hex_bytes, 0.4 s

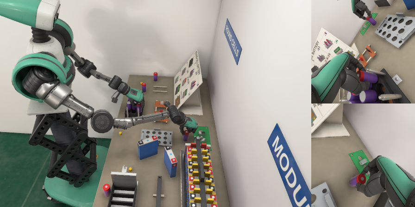R 182 921 836, 0 100 0, 90 0 44, 14, tips 16 27 124, 15 66 125, 7 45 63, -10 43 56, -22 42 51. L -86 905 1027, 14 96 23, -98 9 20, 15, tips 13 -24 124, 16 -62 125, 7 -45 63, -10 -43 56, -22 -42 51. Base. Camera 1785, 1 65 76, 100 -1 0

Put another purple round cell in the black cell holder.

800800800800800800FFF7EA8017F880080080080080080080080080080080080080B8028338107C2801FFF7F280A7FE800800800800800800800800800800800800800800800
